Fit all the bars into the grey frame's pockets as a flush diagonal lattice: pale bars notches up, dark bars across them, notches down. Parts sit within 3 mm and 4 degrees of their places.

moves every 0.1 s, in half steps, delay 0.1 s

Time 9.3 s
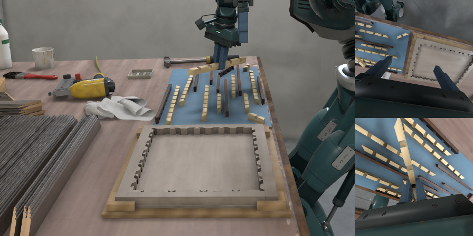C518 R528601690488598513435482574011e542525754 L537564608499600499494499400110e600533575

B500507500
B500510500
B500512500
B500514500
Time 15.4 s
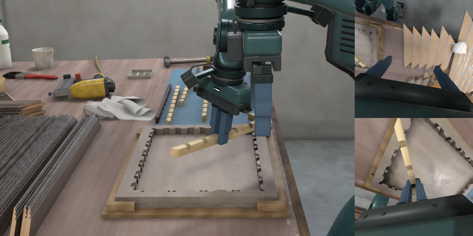C518 R518601526488598513435482574011e532525591 L527564445499600499494499400110e590533412

R500520507
R498528509
R498532509
R498530506
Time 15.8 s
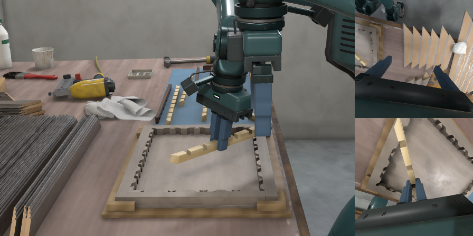C518 R518606528488598513435482574011e531526591 L527564445499600499494499400110e590533412

R499524502
R500520500
R500514500
R500508500
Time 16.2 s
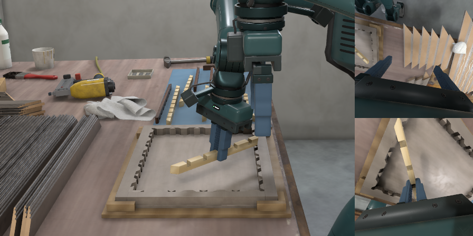C518 R518611528488598513435482574011e531529591 L527564445499600499494499400110e590533412

R500504500
R500502500
hold
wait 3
R502512497498502499500
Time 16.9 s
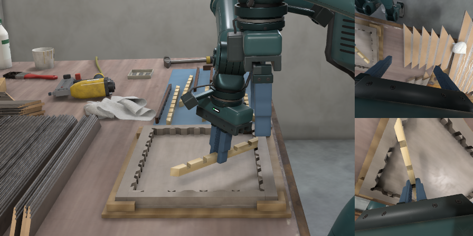C518 R518612528488598513435482574011e531530591 L527564445499600499494499400110e590533412

R504524495
R502530497
R500530500
R500524500
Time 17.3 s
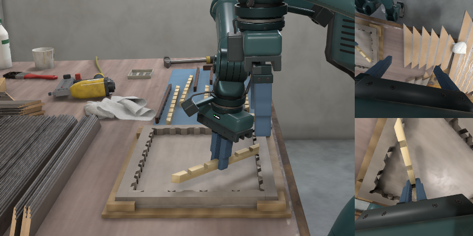C518 R518616528489599513435483574011e530533590 L527564445499600499494499400110e590533412

R500516500
R502508497
R504506495498500499500
R504506495498500496500
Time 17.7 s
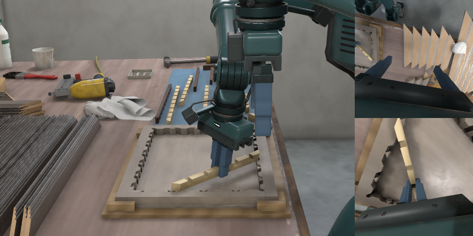C518 R518620527489599513435483574011e530535589 L527564445499600499494499400110e590533412

R504504495495500494500
R504504495489500492500
R502506497486500489500
R501508498484500488500
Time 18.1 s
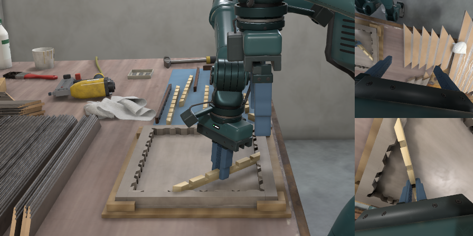C518 R518621527493599509435488575011e530537591 L527564445499600499494499400110e590533412

R500510500487502488500
R500512500492502491500
R500514500497500498500
R500510500
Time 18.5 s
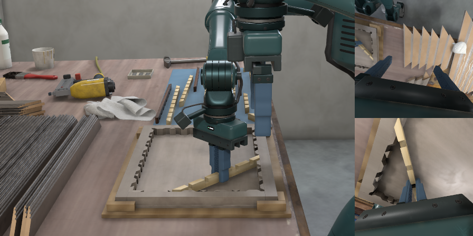C518 R519623527501600500435501576011e529540596 L527564445499600499494499400110e590533412

hold
hold
R500504500500500500510
R500504500500500500509
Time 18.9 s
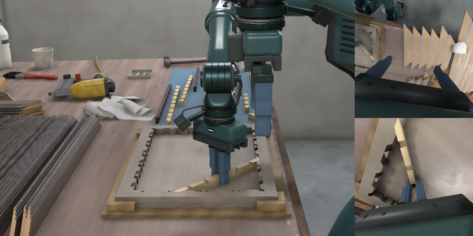C518 R519624527501600499434501576011e529541596 L527564445499600499494499400110e590533412

hold
hold
R499498502
R499484502
R499462504500502500500
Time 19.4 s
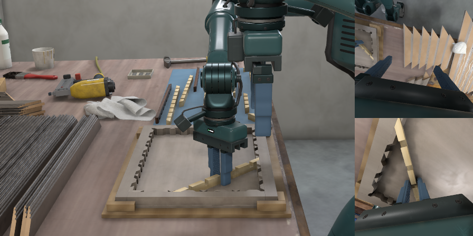C518 R519624527501600499434501575020e529541596 L527564445499600499494499400110e590533412

R500434523502512501500
R501420548503524502500
R500436583505538504500
R502462610506550502500
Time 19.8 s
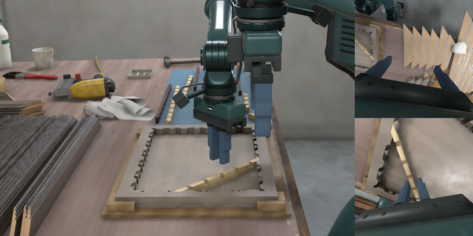C518 R519610534499600501445499583020e530530607 L527564445499600499494499400110e590533412

R501484624508558503500e522462597
R502494627508560503500e529468595
R503500628509560502500e533480593
R504502631508560499500e540486593
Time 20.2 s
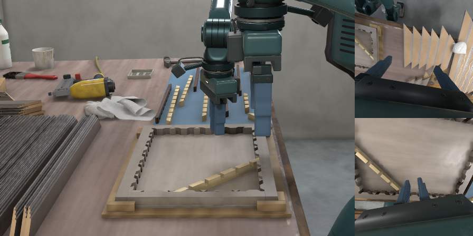C518 R519606561498600506484493599020e536523629 L527564445499600499494499400110e590533412

R504502631510560497500
R505500629510560497500
R506500628510560497500
R504500626510560497500
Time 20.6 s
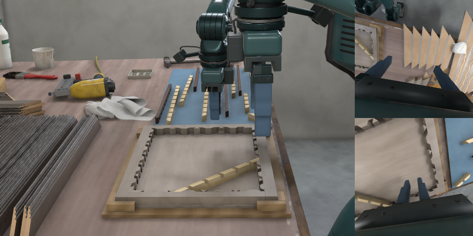C518 R520606585503599512524488596020e544522643 L527564445499600499494499400110e590533412

R506500625509560494500
R506500625508560493500
R507502626508560493500e566524562
R507500626506560495500e564526554
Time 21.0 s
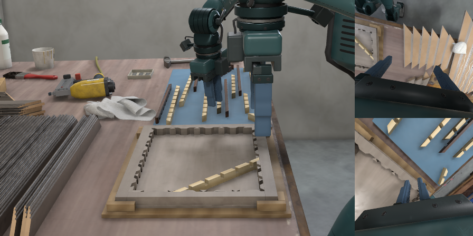C518 R520606613513598514563481575020e557524660 L527564445499600499494499400110e590533412

R507500623505560494500e564532548
R505498622506558492500e554534538
R507500623504558491500e544528528
R506500620503558492500e537518521
